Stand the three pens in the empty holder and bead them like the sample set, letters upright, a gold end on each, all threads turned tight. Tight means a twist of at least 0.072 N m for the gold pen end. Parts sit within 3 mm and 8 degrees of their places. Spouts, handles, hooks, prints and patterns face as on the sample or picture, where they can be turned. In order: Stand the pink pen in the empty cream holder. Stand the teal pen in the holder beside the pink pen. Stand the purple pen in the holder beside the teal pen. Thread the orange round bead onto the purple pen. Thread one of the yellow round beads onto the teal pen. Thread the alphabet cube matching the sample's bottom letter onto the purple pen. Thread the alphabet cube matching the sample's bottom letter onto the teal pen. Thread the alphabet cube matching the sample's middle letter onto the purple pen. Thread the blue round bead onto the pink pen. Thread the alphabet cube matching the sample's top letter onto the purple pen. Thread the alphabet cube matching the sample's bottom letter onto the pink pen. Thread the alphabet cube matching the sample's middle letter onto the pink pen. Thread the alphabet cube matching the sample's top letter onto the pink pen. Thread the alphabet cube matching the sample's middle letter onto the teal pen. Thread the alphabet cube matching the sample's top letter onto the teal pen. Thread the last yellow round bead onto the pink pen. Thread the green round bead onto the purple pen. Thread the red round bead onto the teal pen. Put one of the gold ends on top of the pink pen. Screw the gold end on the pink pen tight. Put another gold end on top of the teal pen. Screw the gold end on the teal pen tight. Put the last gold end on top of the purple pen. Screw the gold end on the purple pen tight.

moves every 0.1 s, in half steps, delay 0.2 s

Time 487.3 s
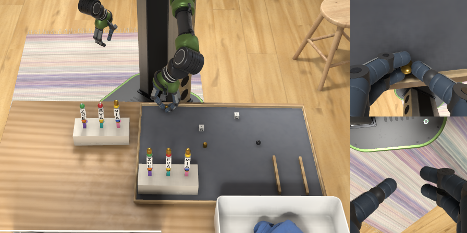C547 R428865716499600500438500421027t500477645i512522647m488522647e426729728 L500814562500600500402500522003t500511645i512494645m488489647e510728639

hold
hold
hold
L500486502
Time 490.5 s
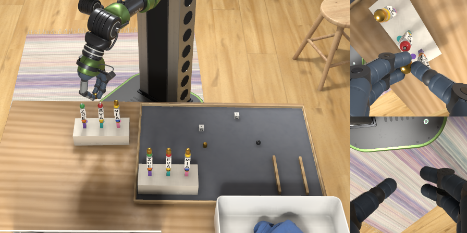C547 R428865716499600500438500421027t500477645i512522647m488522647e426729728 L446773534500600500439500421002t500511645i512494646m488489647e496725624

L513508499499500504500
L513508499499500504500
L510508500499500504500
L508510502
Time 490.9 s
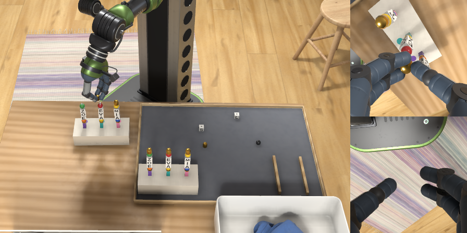C547 R428865716499600500438500421027t500477645i512522647m488522647e426729728 L448774533498600500439498421002t500511645i512494646m488489647e497725625

L504510501
L502510500
L502510502
L502510502
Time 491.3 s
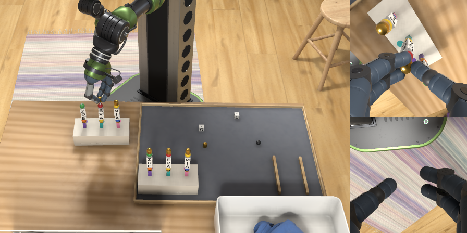C547 R428865716499600500438500421027t500477645i512522647m488522647e426729728 L449776533496600499439497421002t500511645i512494646m488489647e498725626

L502510502
L502508502
L502508502
L502508502
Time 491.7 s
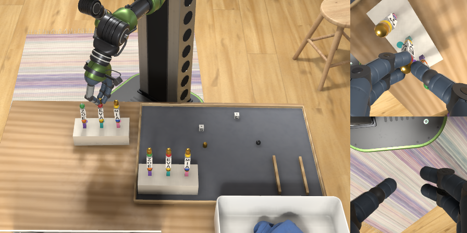C547 R428865716499600500438500421027t500477645i512522647m488522647e426729728 L449777533496600499439497421002t500511645i512494646m488489647e498725626

L502500502t500494498i500501499m500509496
Lt500493498
hold
L500502500
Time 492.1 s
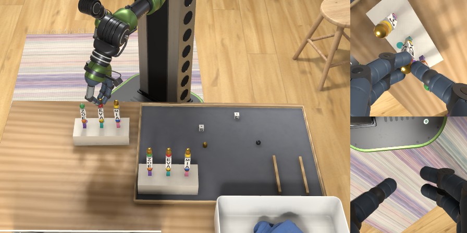C547 R428865716499600500438500421027t500477645i512522647m488522647e426729728 L449778533496600499439497421002t500511645i512495646m488490647e498725626

hold
hold
L498502500500500498500t500495498i500501500
L495502497501500496500
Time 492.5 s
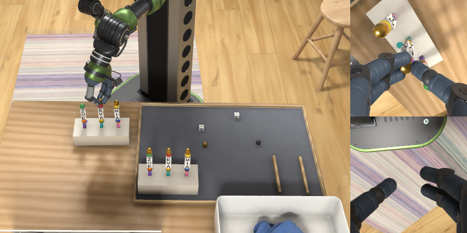C547 R428865716499600500438500421027t500477645i512522647m488522647e426729728 L449778533496600499439497421001t500510645i512494646m488489647e498725626

L491502496501500494500
L491502496501506494500
L492504498501536496500
L496504501500572498500
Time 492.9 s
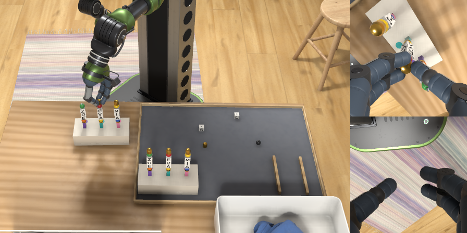C547 R428865716499600500438500421027t500477645i512522647m488522647e426729728 L448778532499600500439499421002t500511645i512494646m488489647e497725624

L500504502500596500500t500494497
L500502502500606502500t500493497i500502499m500509496
L499502504500608502500t500492497i500503499m500510496
L499502504500608502500
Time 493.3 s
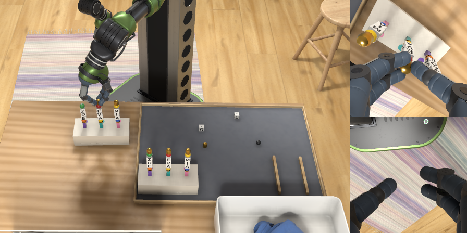C547 R428865716499600500438500421027t500477645i512522647m488522647e426729728 L447778532501600500411501454002t500511645i512494646m488490647e496723620

L499502504500608502500
L501502504502608502500
L501502504502608500500
L501502504502608500500
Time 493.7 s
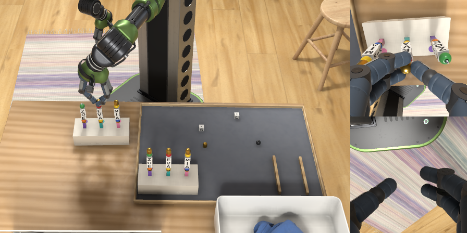C547 R428865716499600500438500421027t500477645i512522647m488522647e426729728 L447778533500600500402500520001t500510645i512494646m488490647e495720612

L501502504500608500500
L503502505500602500500t500494497i500502499m500507497
L503502505502574500500t500498499i500501500m500503499
L502502502502534500500t500501500i500499500m500499500
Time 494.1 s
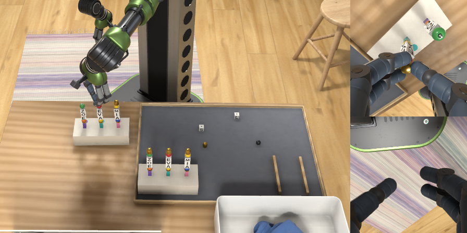C547 R428865716499600500438500421027t500477645i512522647m488522647e426729728 L447778533500600500436500577001t500510645i512494646m488490647e490713601

L500502502500476500500t500502500i500498500m500498500
L498502500500428500500t500503500i500496500m500497500
L498502500500400500500t500504500i500495500m500496500
L498500500500390500500t500504500i500491501m500496500
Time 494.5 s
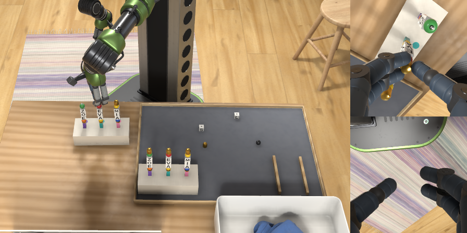C547 R428865716499600500438500421027t500477645i512522647m488522647e426729728 L447778533500600500446500584004t500512645i512494646m488488647e488710597

L500500498500388500500t500502500
L500500498500388502500t500501500m500499500
L500500500498390502500
L500500500498390500500m500501500
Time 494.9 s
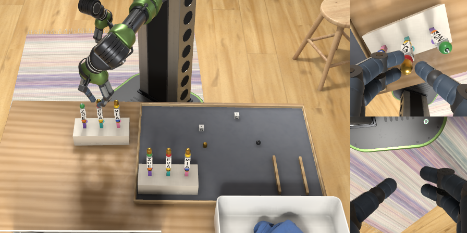C547 R428865716499600500438500421027t500477645i512522647m488522647e426729729 L447778533501600501405500531014t500516645i512486646m488484647e493717606

L500500500498390500500
L500500498500390500500
L500502500500390502500
L502500498498396502500t500496500i500504500m500505500
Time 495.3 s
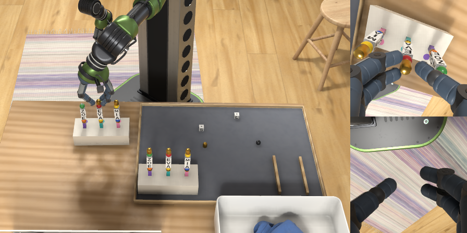C547 R428865716499600500438500421027t500477645i512522647m488522647e426729728 L447778532501600501407501463015t500516645i512485646m488485647e496722617

L500502502498432502500t500495500i500505500
L500502500498476500500m500506500
L499504504500532500500t500495500i500505500m500506500
L499504504500574500500t500501500i500505500m500501500
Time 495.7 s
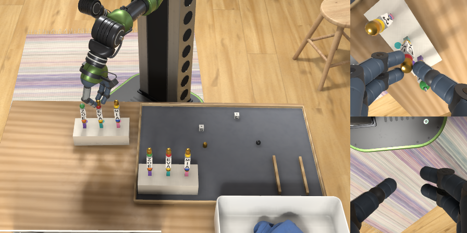C547 R428865716499600500438500421027t500477645i512522647m488522647e426729728 L447778532499600500439500420008t500513645i512488647m488488647e496724623

L499504504500600500500t500499500i500501500m500502499
L499504504500606500500t500496498i500502499m500504498
L499502504500608502500t500491497i500503498m500506498
L499502504500608502500t500490495i500506497m500507497
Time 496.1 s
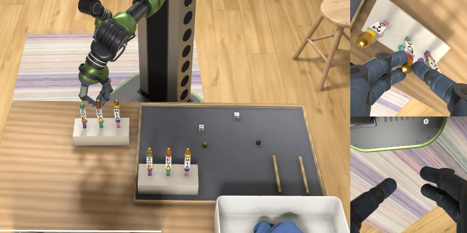C547 R428865716499600500438500421027t500477645i512522647m488522647e426729728 L447778532501600500411501454006t500513646i512490647m488490647e496723621

L499502504500608502500t500491496
L501502504502608500500i500507497
L501500504502608500500
L501500504502608500500i500506498
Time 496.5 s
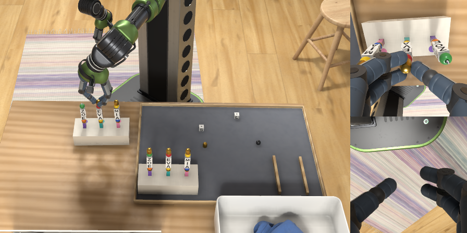C547 R428865716499600500438500421027t500477645i512522647m488522647e426729728 L447778533500600500402500520003t500510645i512490646m488491646e495720612

L501500504500608502500
L501500504500602502500
L501500504502572500500t500496498i500503498m500504498
L502500502502534500500t500501500i500499500m500498500
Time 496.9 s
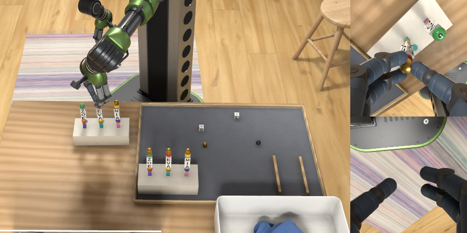C547 R428865716499600500438500421027t500477645i512522647m488522647e426729728 L447778533500600500436500577003t500510645i512490646m488491646e490713601

L500500502500476500500t500505501i500495500m500494500
L500500500500430500500t500506501m500493501
L498500500500400500500i500495500m500494500
L498500500500390500500t500502500i500497500m500497500
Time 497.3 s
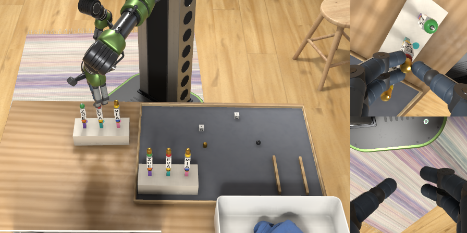C547 R428865716499600500438500421027t500477645i512522647m488522647e426729729 L447778533500600500446500584008t500513645i512487646m488488646e488710597

L500500500500388500500i500499500m500499500
L500502500500390500500
L500502500500390500500m500501500
L500500500498390500500
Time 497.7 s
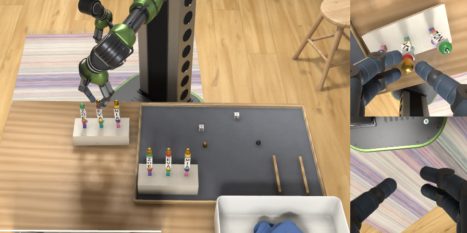C547 R428865716499600500438500421027t500477645i512522647m488522647e426729729 L447778533500600501405500531015t500516645i512484646m488484646e493717606

L500500498498390500500
L500500498498390502500
L500500500498388502500
L502500500498396502500t500496500i500504500m500504500
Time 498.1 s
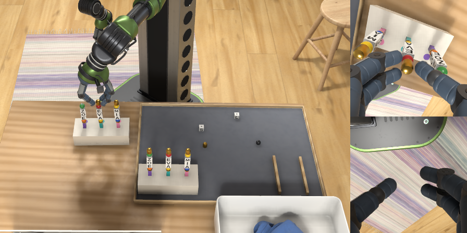C547 R428865716499600500438500421027t500477645i512522647m488522647e426729728 L447778532501600501407501463015t500516645i512484646m488485646e496722617

L500502500498432502500t500495500
L500502500500478500500t500495500i500504500m500505500
L499504504500532500500t500495500i500505500m500505500
L499502504500574500500t500501500m500501500
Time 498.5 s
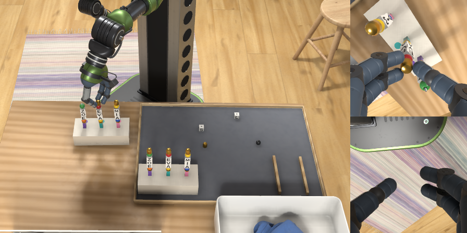C547 R428865716499600500438500421027t500477645i512522647m488522647e426729728 L447778532500600500440500420008t500513645i512487646m488488647e496724623

L499502504500598500500t500501500i500505500m500499500
L499502504500606500500t500497499i500501499m500502499
L499502504500608502500t500492498i500502499m500504499
L499502504500608502500t500491497i500502498m500506498
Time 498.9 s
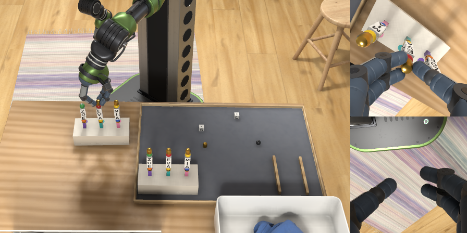C547 R428865716499600500438500421027t500477645i512522647m488522647e426729728 L447778532501600500411501454006t500513646i512490647m488489647e496724621

L499502504500608502500t500492497i500504498m500507498
L501500504500608500500i500506497
L501500504500608500500t500492496m500508497
L502500502502608500500i500506498
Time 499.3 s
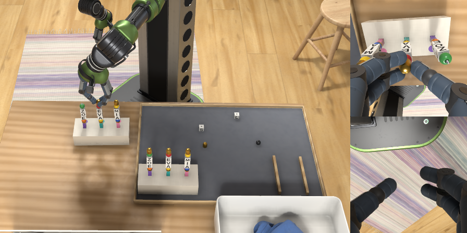C547 R428865716499600500438500421027t500477645i512522647m488522647e426729728 L447778533500600500402500520004t500510645i512490646m488489647e495720612

L502500502502608500500
L503500505502600500500t500492497
L501500504502568500500
L501500504500534500500
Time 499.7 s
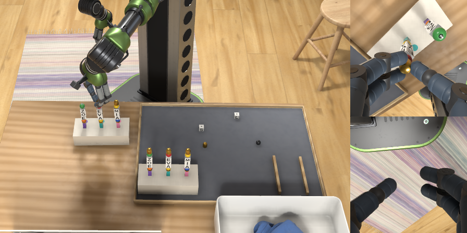C547 R428865716499600500438500421027t500477645i512522647m488522647e426729728 L447778533500600500436500577003t500510645i512490646m488490647e490713601

hold
hold
hold
L500500500500504500500t500494498i500504499m500506498
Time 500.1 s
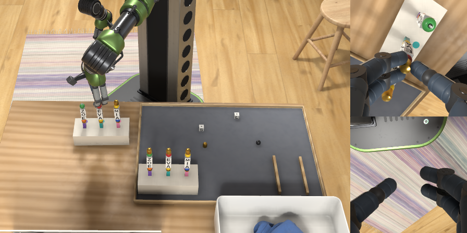C547 R428865716499600500438500421027t500477645i512522647m488522647e426729729 L447778533500600500455500589003t500510645i512490646m488490647e488710597

L500500500500500500500t500498499i500501499m500502499
L498500500500468500500t500501500i500499500m500499500
L498500500500428500500t500502500i500498500m500498500
L500500500500400500500t500503500i500497500m500497500
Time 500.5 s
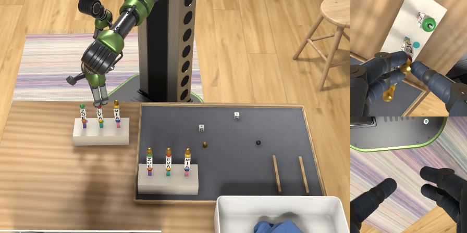C547 R428865716499600500438500421027t500477645i512522647m488522647e426729729 L447778533500600500455500589004t500511646i512490646m488489647e487709596

L500502502500390502500t500503500i500496500m500496500
L500502500500388502500i500496500
L500502500500390502500t500502500i500498500m500498500
L500500500500390500500t500502500
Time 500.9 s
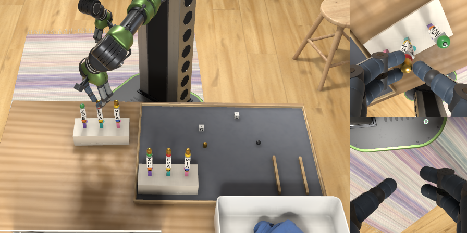C547 R428865716499600500438500421027t500477645i512522647m488522647e426729729 L447778533500600500412500547011t500514646i512487646m488486647e492715604

L500500500500390500500
L500500500498390500500
L500500500498390500500
L502500500498388500500
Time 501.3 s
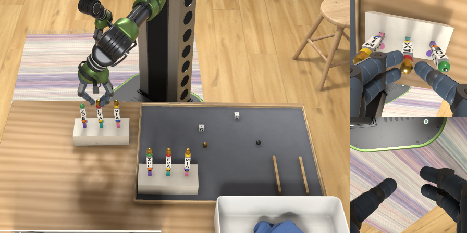C547 R428865716499600500438500421027t500477645i512522647m488522647e426729728 L447778532500600501402501480014t500516646i512485646m488484647e496721614

L502500498498396502500t500495500i500503501m500505500
L500502500498432502500i500504501
L498502500500478502500t500495500i500505500m500506500
L499504504500532500500t500494500i500506500m500506500
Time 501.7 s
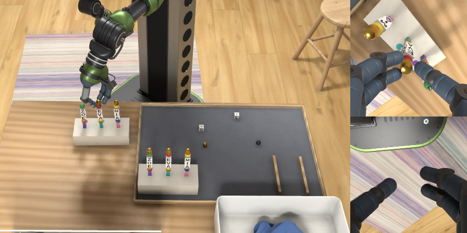C547 R428865716499600500438500421027t500477645i512522647m488522647e426729728 L448778532500600500435500424011t500514646i512486647m488486647e496724622

L501502504500574500500t500499499i500502499m500501499
L501502504500598500500t500496498i500503498m500503498
L499502504500608500500t500493496i500505497m500505497
L497502504500608502500t500491496i500507497m500507497
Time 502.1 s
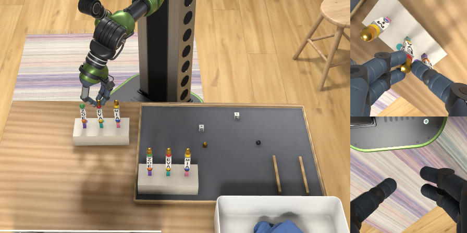C547 R428865716499600500438500421027t500477645i512522647m488522647e426729728 L447778532500600500420500440005t500512646i512489647m488489647e496724622

L499502504500608502500
L499500504500608502500
L501500504500608502500
L501500504500608500500
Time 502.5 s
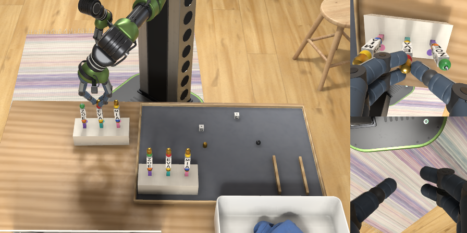C547 R428865716499600500438500421027t500477645i512522647m488522647e426729728 L447778533500600500400500503003t500510645i512490646m488490646e495721614

L501500504502606500500
L501500504502606500500
L501500504502602500500t500494498i500504499m500505499
L501500504500574500500t500498499i500501499m500502499
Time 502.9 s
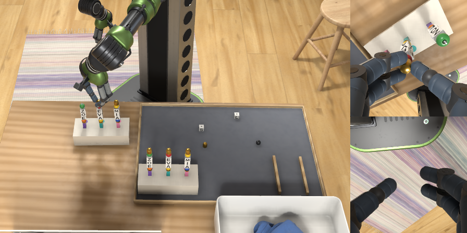C547 R428865716499600500438500421027t500477645i512522647m488522647e426729728 L447778533500600500424500565003t500510645i512490646m488490646e492715604

L502500502500536500500t500501500i500499500m500499500
L500500502500478500500t500502500i500498500m500498500
L498500500500430500500t500503500i500497500m500496500
L498500500500400500500t500503500i500497500
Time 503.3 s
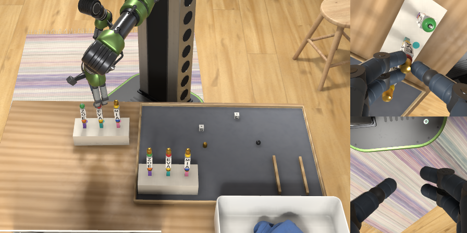C547 R428865716499600500438500421027t500477645i512522647m488522647e426729728 L447778533500600500455500589005t500511645i512489646m488489646e488710597

L500500500500390500500
L500500500500388500500
L500502500500388502500t500501500i500499500m500499500
L498502500500388502500t500502500
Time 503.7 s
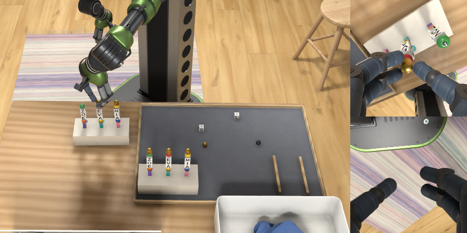C547 R428865716499600500438500421027t500477645i512522647m488522647e426729729 L447778533501600500412500548011t500514645i512486646m488486646e492715604

L500502500500390502500i500499500
L500500498498390500500
L502500498498390500500
L502500500498388500500
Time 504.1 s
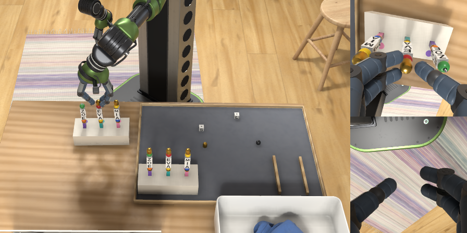C547 R428865716499600500438500421027t500477645i512522647m488522647e426729728 L447778532500600501402500480014t500516645i512485646m488485646e496721615

L502500500498396502500t500497500i500504500m500504500
L500502500498432502500t500496500i500505500m500505500
L498502500500478500500
L499502504500534500500t500496500i500505500m500505500
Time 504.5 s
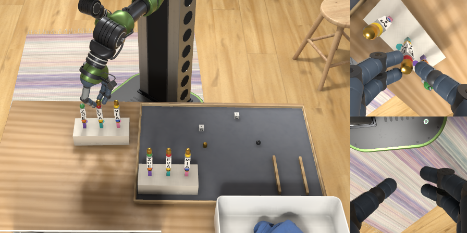C547 R428865716499600500438500421027t500477645i512522647m488522647e426729728 L447778532500600500435500424012t500515645i512486647m488486647e496724623

L499502504500574500500t500501500i500505500m500505500
L501502504500598500500t500501500i500505500m500499500
L499502504500606500500t500497499i500501499m500502499
L497502504500608502500t500492497i500502498m500502498
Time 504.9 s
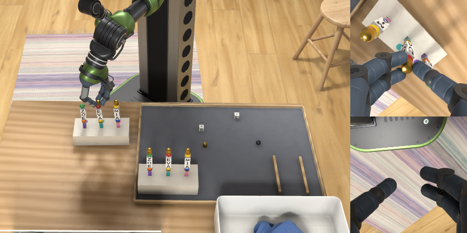C547 R428865716499600500438500421027t500477645i512522647m488522647e426729728 L447778532500600500420500440006t500514646i512491647m488491647e496724622

L499502504500608502500m500504498
L499500504500608502500i500504499
L501500504500608500500i500505498
L501500504502608500500m500505498
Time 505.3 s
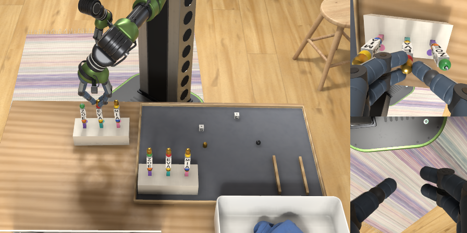C547 R428865716499600500438500421027t500477645i512522647m488522647e426729728 L447778533500600500400500503004t500512645i512490646m488490646e495721614

L501500504502606500500
L501500504502606500500t500494498
L501500504500600500500t500495499i500504499m500504499
L501500504502570502500
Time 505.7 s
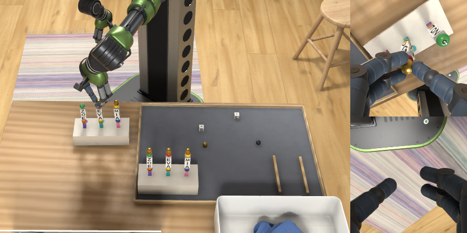C547 R428865716499600500438500421027t500477645i512522647m488522647e426729728 L447778533500600500424500565004t500512645i512491646m488491646e492715603

Lt500495498i500504498
L502500502500510500500i500504498
hold
hold
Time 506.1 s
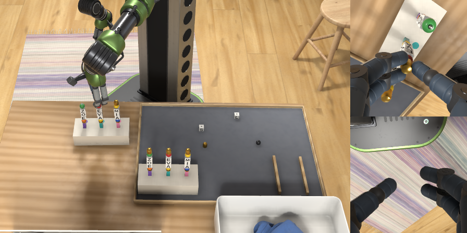C547 R428865716499600500438500421027t500477645i512522647m488522647e426729728 L447778533499600501454499589004t500512645i512491646m488490646e488710597

L500500502500504500500
L500500502500500500500t500498499i500501499m500502499
L500500500500468500500t500502500i500497500m500498500
L500500500500428500500t500504500i500494500m500495500
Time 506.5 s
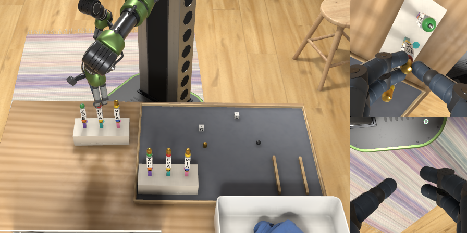C547 R428865716499600500438500421027t500477645i512522647m488522647e426729729 L447778533500600500456500590004t500512645i512491646m488490647e488710597

L498500500500400500500t500504501m500495500
L500500502500390500500i500495501m500496500
L500500500500390500500i500498500
L500500500500390500500t500501500i500499500
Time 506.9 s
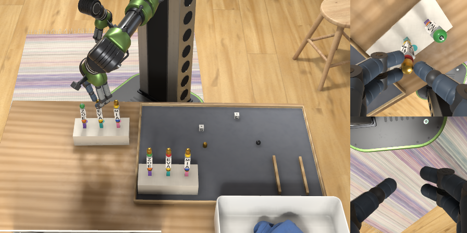C547 R428865716499600500438500421027t500477645i512522647m488522647e426729729 L447778533500600500422500562012t500515645i512486646m488486647e491713601

L498500498500390502500
L500502500498388502500
L500502500498388500500
L502500500498390500500
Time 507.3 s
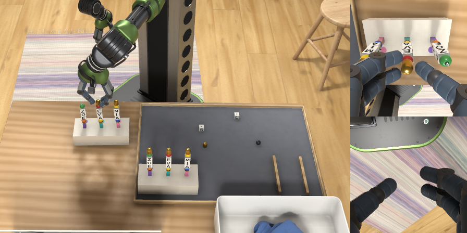C547 R428865716499600500438500421027t500477645i512522647m488522647e426729728 L447778532500600501400500497015t500517646i512485646m488484647e495720612

L502500498500390500500
L502500498498396502500t500495500i500504500m500504500
L500502500498432502500m500505500
L498502502498478502500t500495500i500504500m500505500
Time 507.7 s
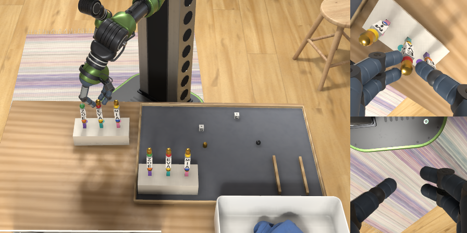C547 R428865716499600500438500421027t500477645i512522647m488522647e426729728 L448778532500600501425501434015t500517646i512485646m488484647e496724621

L499504504500534500500t500494500i500505500m500505500
L499502504500574498500t500499500m500501500
L499502504500598500500i500505500
L499502504500606500500t500496498i500501499m500504498
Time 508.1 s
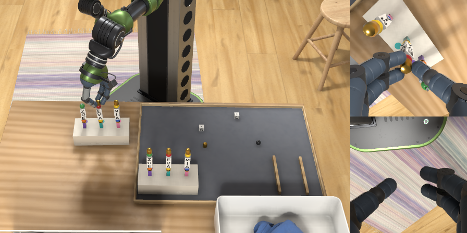C547 R428865716499600500438500421027t500477645i512522647m488522647e426729728 L447778532500600500430500429005t500511646i512489647m488488647e496724623

L499502504500608502500t500492496i500503498m500506497
L499502504500608502500t500489495i500504497m500508497
L499502504502608502500t500490496
L501500504502608500500t500492497m500507498
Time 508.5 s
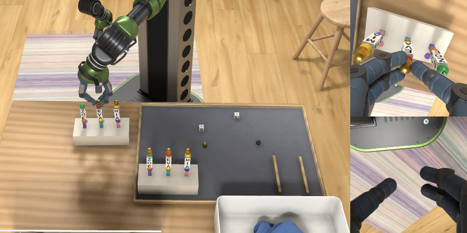C547 R428865716499600500438500421027t500477645i512522647m488522647e426729728 L447778532501600500401501486004t500511645i512490646m488489646e496722617

L501500504500608500500t500493498i500504499m500506498
L501500504500606502500t500494498
L501500504500606502500i500503499m500505498
L504500503502602500500t500494498
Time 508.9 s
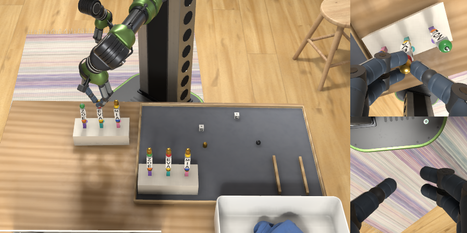C547 R428865716499600500438500421027t500477645i512522647m488522647e426729728 L447778533500600500414500551003t500510645i512490646m488489647e493717606

L502500502502574500500t500497498i500501499m500503498
L502500502502534500500t500502499i500497500m500499499
L500500502500476500500t500506500i500495501m500497500
L500500502498430500500t500506501i500495501m500496501
